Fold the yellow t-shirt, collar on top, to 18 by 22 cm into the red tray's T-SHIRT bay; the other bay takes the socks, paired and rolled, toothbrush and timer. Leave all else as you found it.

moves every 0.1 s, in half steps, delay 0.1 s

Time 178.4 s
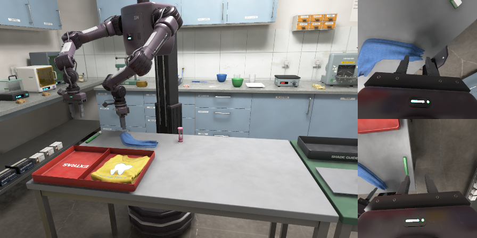C519 R359590541500600500402500519040e340489605 L414617560505599490459511591044e456519514

L504516499
L502514499
L502514499
L503514500
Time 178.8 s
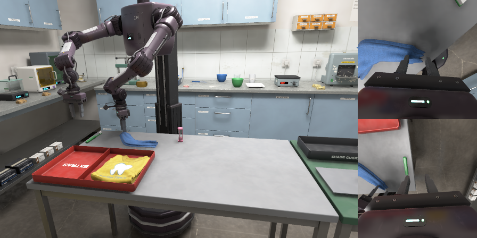C519 R359590541500600500402500519040e340489605 L415621560504599491459510591044e456520515

L503514503
L501512502
L503510500
L503508500
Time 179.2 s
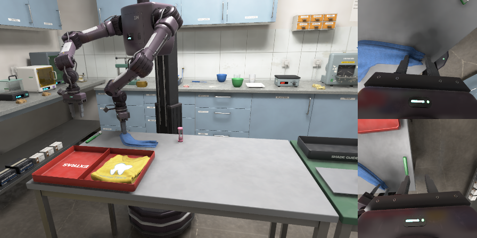C519 R359590541500600500402500519040e340489605 L415624560504599491459510591044e456520516

L501504502
hold
L503502500
hold
hold
L503502500500500500493
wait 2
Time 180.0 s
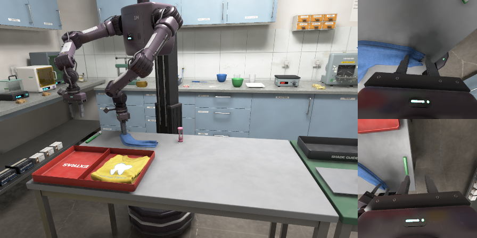C519 R359590541500600500402500519040e340489605 L415624560504600491459510591044e457521516

hold
hold
hold
L503502497499500498496
